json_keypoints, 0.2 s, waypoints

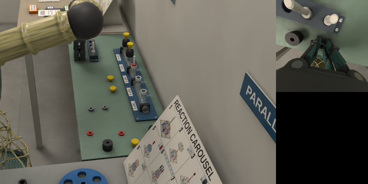R 502 230 20, -1 0 -100, 14 -99 -1, 17. Camera 616 -1268 881, 9 81 -58, 100 -7 7
{"arm": {"points": [502.9, 229.3, 139.7, 499.7, 248.0, 19.8, 504.7, 211.7, 19.6]}}

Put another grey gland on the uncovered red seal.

{"arm": {"points": [504.3, 228.3, 155.5, 501.4, 244.7, 35.6, 505.7, 213.2, 35.4]}}
